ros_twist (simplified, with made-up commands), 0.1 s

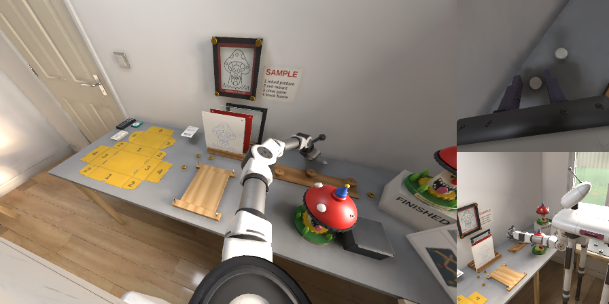R 1012 -241 805, 50 -48 -72, -71 -71 -1, 38. Base. Head 18 43. Camera 249 26 1418, 70 23 -68, 31 -95 0

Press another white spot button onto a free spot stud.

twist: {linear: {x: 0.000, y: 0.003, z: -0.059}, angular: {x: 0.00, y: 0.00, z: 0.00}}
gripper: {position: 0.038}
cmd_vel: {linear: {x: 0.000, y: 0.000}, angular: {z: 0.00}}
head: {pan: 0.00, tilt: 0.00}
